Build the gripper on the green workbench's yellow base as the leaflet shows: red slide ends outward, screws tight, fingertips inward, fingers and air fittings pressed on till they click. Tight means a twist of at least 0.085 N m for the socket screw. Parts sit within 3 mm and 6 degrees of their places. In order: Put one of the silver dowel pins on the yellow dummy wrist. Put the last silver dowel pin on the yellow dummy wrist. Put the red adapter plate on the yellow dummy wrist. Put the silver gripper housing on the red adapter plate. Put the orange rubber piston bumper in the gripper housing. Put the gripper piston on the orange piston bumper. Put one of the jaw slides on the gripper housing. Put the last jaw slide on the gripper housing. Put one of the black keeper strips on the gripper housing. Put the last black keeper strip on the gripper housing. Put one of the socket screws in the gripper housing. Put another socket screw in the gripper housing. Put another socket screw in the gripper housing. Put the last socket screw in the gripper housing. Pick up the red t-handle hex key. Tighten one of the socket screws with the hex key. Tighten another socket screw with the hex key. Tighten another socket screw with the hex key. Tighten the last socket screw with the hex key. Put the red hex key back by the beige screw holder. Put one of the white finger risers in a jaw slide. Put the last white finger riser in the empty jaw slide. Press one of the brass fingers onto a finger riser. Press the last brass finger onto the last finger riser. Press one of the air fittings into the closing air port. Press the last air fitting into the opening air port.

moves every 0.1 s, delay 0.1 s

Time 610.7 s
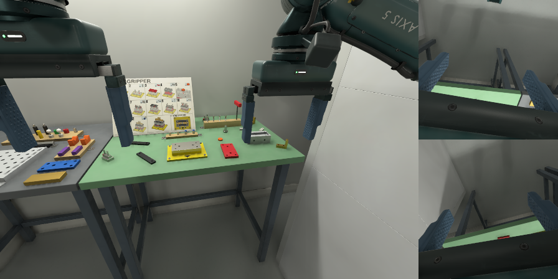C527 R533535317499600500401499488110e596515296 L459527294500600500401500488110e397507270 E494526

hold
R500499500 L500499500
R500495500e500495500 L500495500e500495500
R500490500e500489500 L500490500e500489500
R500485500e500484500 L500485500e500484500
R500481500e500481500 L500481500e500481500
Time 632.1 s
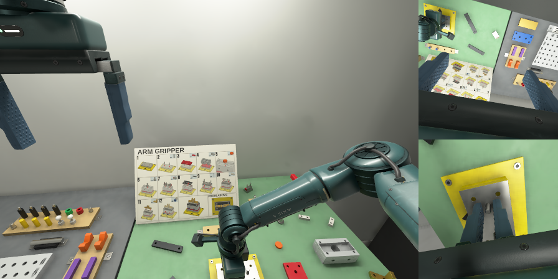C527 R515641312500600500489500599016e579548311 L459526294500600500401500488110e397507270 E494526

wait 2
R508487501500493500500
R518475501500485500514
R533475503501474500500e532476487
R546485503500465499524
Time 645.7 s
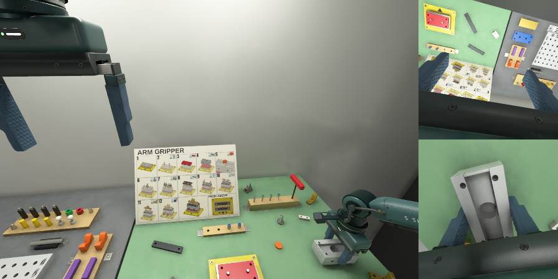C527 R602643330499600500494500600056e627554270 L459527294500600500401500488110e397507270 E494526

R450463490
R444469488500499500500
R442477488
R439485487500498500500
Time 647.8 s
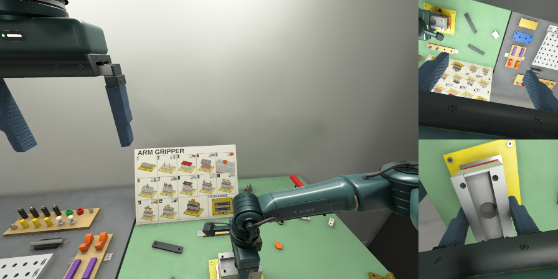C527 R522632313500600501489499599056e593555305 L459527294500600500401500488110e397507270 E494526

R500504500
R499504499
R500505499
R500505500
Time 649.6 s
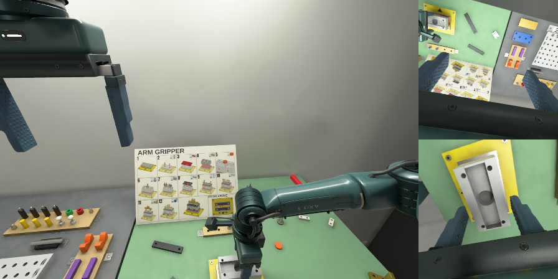C527 R523629314500600501493499600063e595554305 L459527294500600500401500488110e397507270 E494526

R546487522500519500496e535489476
R553501525499520500500
R553508525500520499495
R550519523500521499500
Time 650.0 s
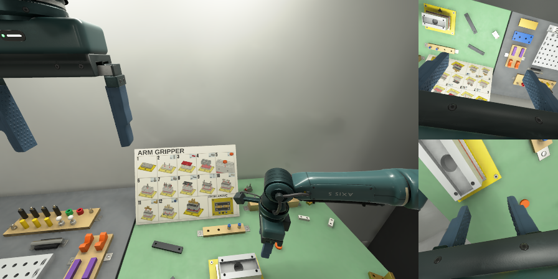C527 R540621322499600501519499598055e608549295 L459527294500600500401500488110e397507270 E494526

R544529521500520500496
R538539518500520500500
R532543515500519499500
R524539511500515499500
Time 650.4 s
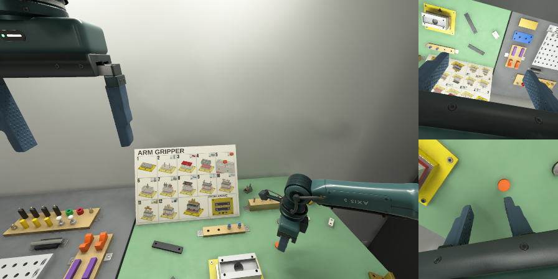C527 R561635332500600500551500586046e616553288 L459527294500600500401500488110e397507270 E494526

R517530508501511500500e498508501
R509516505501506500500
R503505502501502500497
hold
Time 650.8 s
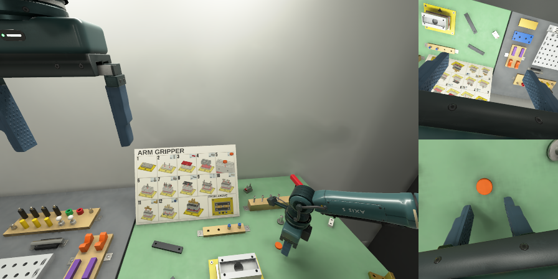C527 R567645334500600500562500578046e615557288 L459527294500600500401500488110e397507270 E494526

R500500500500500500500
hold
hold
hold
R491503506
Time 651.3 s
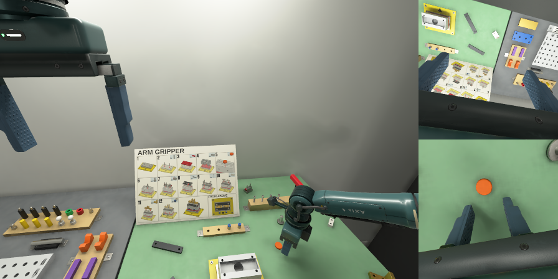C527 R567646335500600501562500578043e615557288 L459527294500600500401500488110e397507270 E494526

R484508512
R486511511
R493512505
R498507501
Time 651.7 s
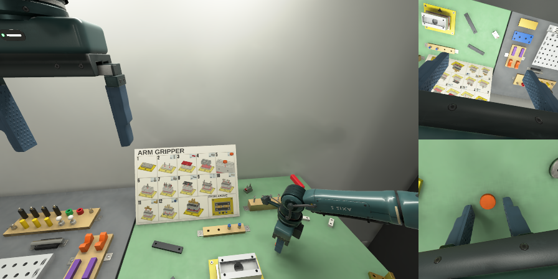C527 R563648338500600500562500578043e611559292 L459527294500600500401500488110e397507270 E494526

hold
hold
R500500500500500500460
R500500500500500500460
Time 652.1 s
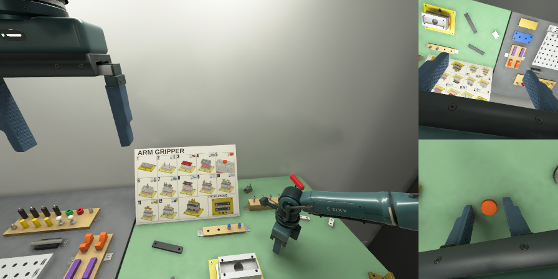C527 R562650338500600501562500578043e610560293 L459527294500600500401500488110e397507270 E494526

R500500500500500500461
hold
hold
hold
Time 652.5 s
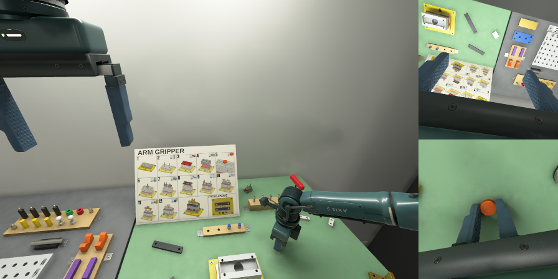C527 R562650338500600501562500578022e610560293 L459527294500600500401500488110e397507270 E494526

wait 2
R494482497500506500500
R487463493500512500500
R480451488500517500500
R474451483500521500500
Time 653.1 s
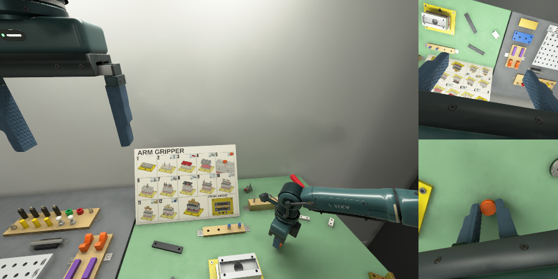C527 R560643337500600501568499573022e611557292 L459527294500600500401500488110e397507270 E494526

R467456479500523500500
R460465475499524500500e489485512
R454480471499524500500e479491519
R451492469499524500500
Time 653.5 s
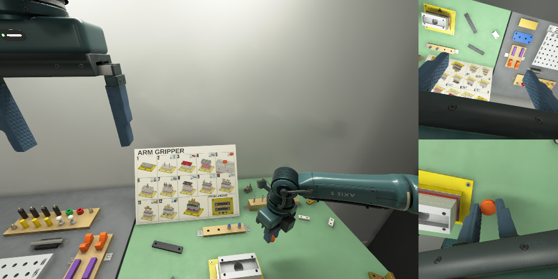C527 R546624328500600501588500548022e610551294 L459527294500600500401500488110e397507270 E494526

R450499469500523500500
R455502472500520500500
R469507481500513500500
R483512490500507501500
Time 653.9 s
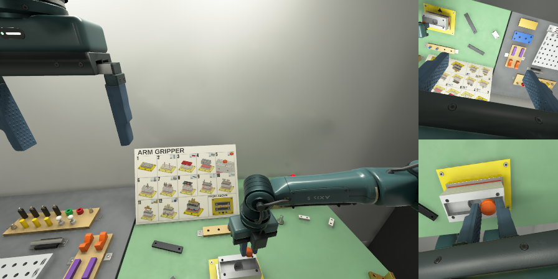C527 R526622316501600501598499517022e598552303 L459527294500600500401500488110e397507270 E494526

R494510496
hold
hold
hold
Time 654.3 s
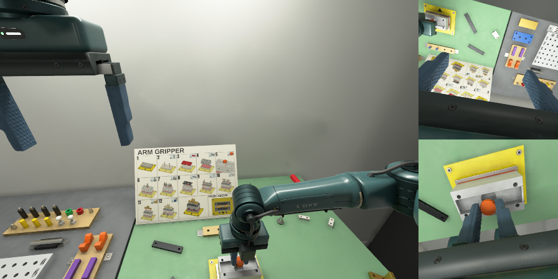C527 R522626313500600501599500511022e594554305 L459527294500600500401500488110e397507270 E494526

R500504501
R501508501499500499500
R500508500
R500506500500500500500
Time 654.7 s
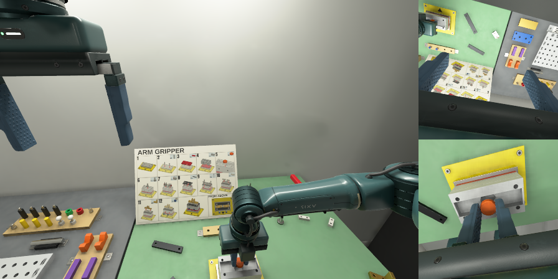C527 R522628313501600500599499511022e594555305 L459527294500600500401500488110e397507270 E494526

R500505500
R500506500
R500507500
R500508500
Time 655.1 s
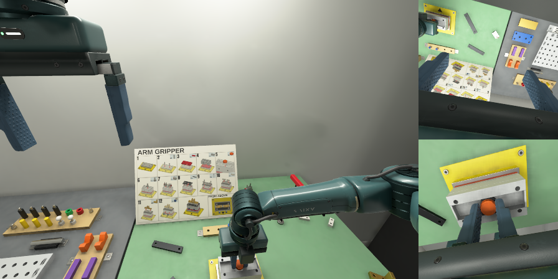C527 R522630313500600500599500511022e593556305 L459527294500600500401500488110e397507270 E494526

R500508500
R500507500
R500504500
hold
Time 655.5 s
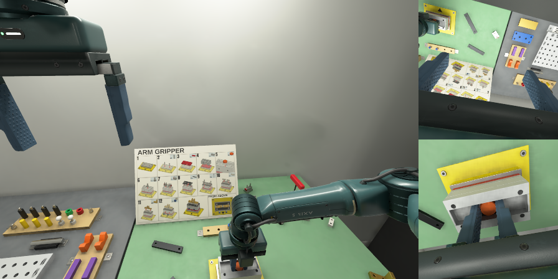C527 R522633313500600500599500511022e593558305 L459527294500600500401500488110e397507270 E494526

hold
R500500500
R500500500500500500514
R500500500500500500508
hold
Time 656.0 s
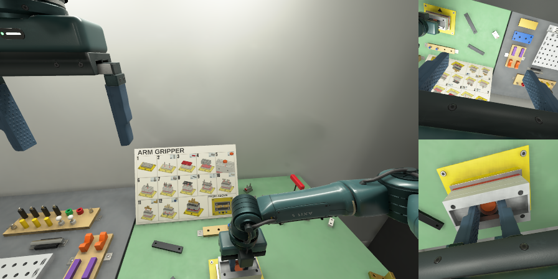C527 R522634313500600500599500511031e593558305 L459527294500600500401500488110e397507270 E494526

hold
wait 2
R506487506500499500500
R515475512500498500500
R528476523500496500500
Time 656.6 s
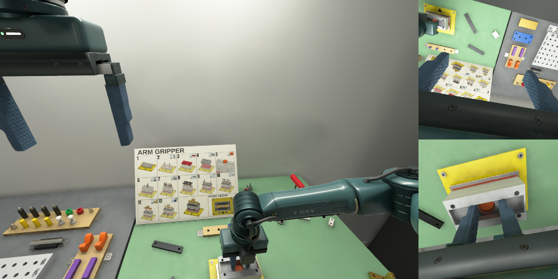C527 R524630315500600500599500512030e594557305 L459527294500600500401500488110e397507270 E494526

R539486531500495500500e527485484
R545493536500494500500
R545495536500494500500
R545498536500494500500
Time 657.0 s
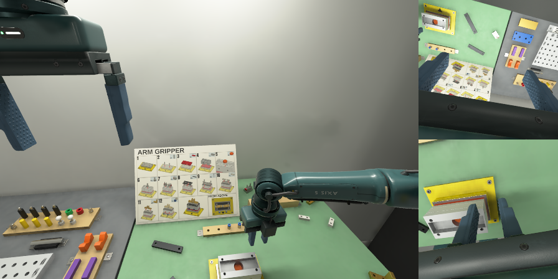C527 R540624328500600500598500520030e604551299 L459527294500600500401500488110e397507270 E494526

R545501536500494500500
R544508535500494500500
R543515535500494499500
R541522533500494499500
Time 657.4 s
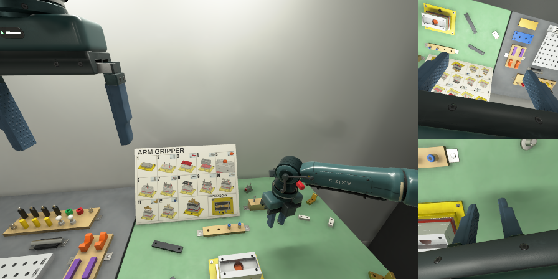C527 R558626343500600500596500528030e611551293 L459527294500600500401500488110e397507270 E494526

R538525531500494500500
R532524526501495500500
R524520519501496500500
R513512510
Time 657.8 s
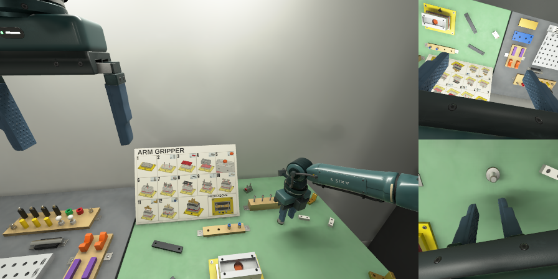C527 R573635355500600500594500535030e610556294 L459527294500600500401500488110e397507270 E494526

R504504504
R500501501
hold
R500501501
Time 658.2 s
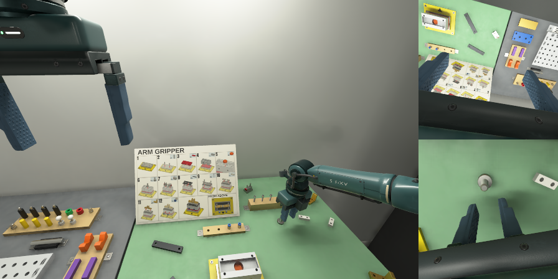C527 R576637357500600500593500536030e609557295 L459527294500600500401500488110e397507270 E494526

R497504507e492499507
R494508513
R493512514
R495514510
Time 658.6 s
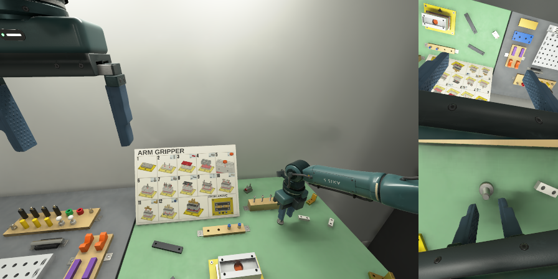C527 R574640360500600500593500536030e606558297 L459527294500600500401500488110e397507270 E494526

R498512506501499499500
R500509502
R500505500500500500500
hold
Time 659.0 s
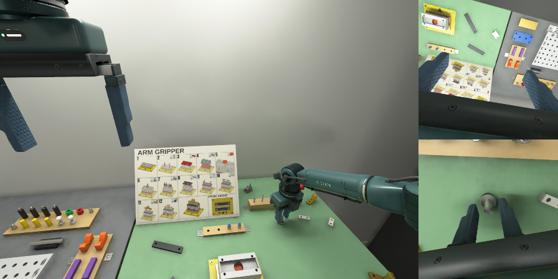C527 R573645362501600501593499537030e602561299 L459527294500600500401500488110e397507270 E494526

hold
R500499500500500500470
hold
hold
